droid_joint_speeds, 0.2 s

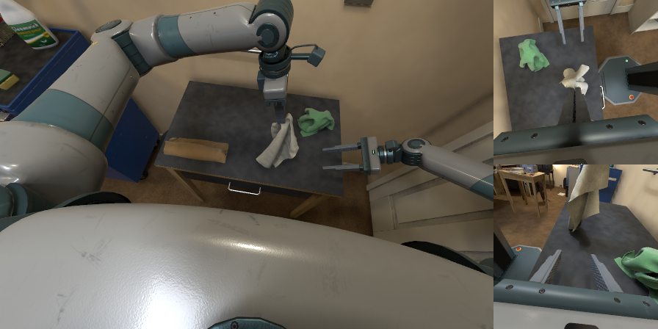R joints 43 66 -80 98 140 -45 -103, 468 -251 834, 1 86 -50, 100 -1 1, 68. L joints 77 19 -75 117 82 -91 5, 482 -41 1027, -1 -23 -97, -100 0 1, 2. Torso joints 769. Base. Camera 115 7 1471, 41 6 -91, 15 -99 0

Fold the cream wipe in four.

[0.00, 0.00, 0.00, 0.00, 0.00, 0.00, 0.00, 0.47, 0.09, 0.13, 0.23, 0.06, 0.20, 0.04, -0.07, 1.00, 0.000, 0.000, 0.000, 0.00]
